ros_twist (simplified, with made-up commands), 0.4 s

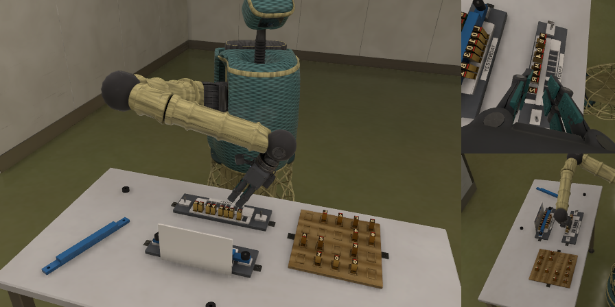R 597 -100 979, -19 -45 -87, -92 39 0, 31. Base. Camera 1622 -180 1703, -87 4 -49, 3 100 2

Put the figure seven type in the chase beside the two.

twist: {linear: {x: -0.006, y: 0.110, z: 0.003}, angular: {x: 0.03, y: -0.02, z: -1.03}}
gripper: {position: 0.031}
cmd_vel: {linear: {x: 0.000, y: 0.000}, angular: {z: 0.000}}
